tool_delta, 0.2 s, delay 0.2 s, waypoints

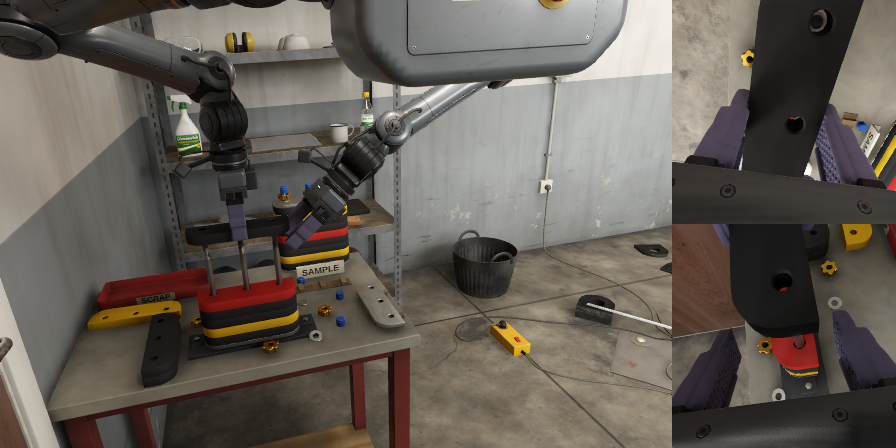R -110 345 865, -74 65 -19, -25 0 97, 76. L -208 319 840, 0 100 0, -24 0 97, 53. Base. Camera 573, -2 36 93, 100 5 0

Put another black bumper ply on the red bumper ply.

R500500500500500500501 L500499510500500499491 B500500500
